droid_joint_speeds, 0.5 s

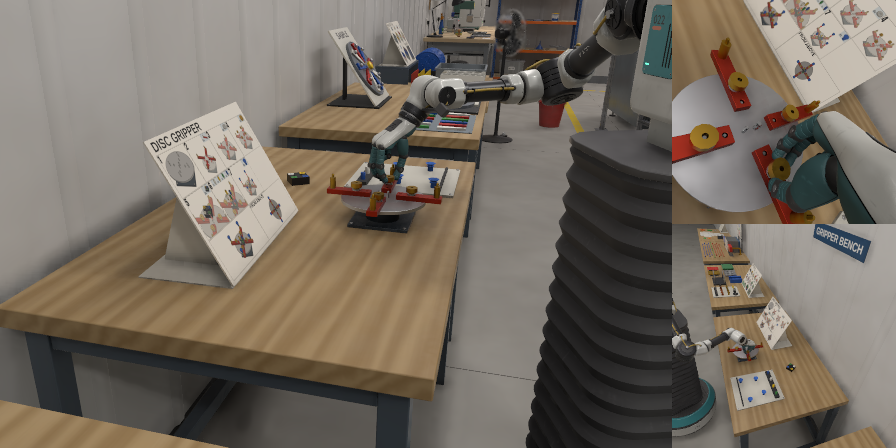R joints -9 60 105 61 -53 -4, 423 -443 911, -1 0 -100, 96 28 -1, 19, tips 14 30 124, 24 63 126, 6 64 125, -10 41 57, -22 40 52. Torso joints 412. Base. Camera 680 933 1327, -8 -93 -36, -100 9 1

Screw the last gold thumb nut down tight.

[0.29, -0.82, 0.08, -1.61, -0.95, 1.56, 0.96, 0.000, 0.000, 0.000, 0.000, 0.000, 0.000, 0.000, 0.000, 0.000, 0.000, 0.002, -0.003, 0.000, 0.000, 0.000, 0.000, 0.000, 0.000, 0.000]
